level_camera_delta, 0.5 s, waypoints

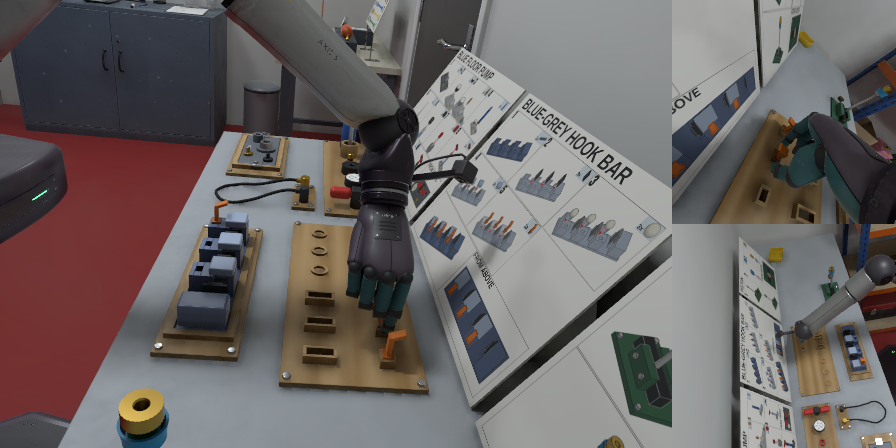R 103 396 520, 0 100 0, 1 0 -100, 13, tips 15 27 125, 15 67 125, 7 43 74, -10 40 66, -22 39 59. Camera 424, 5 47 88, 99 -10 0

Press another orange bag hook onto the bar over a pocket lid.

R500500500500500500490t500507500i500493500m500500500r500500500l501500500
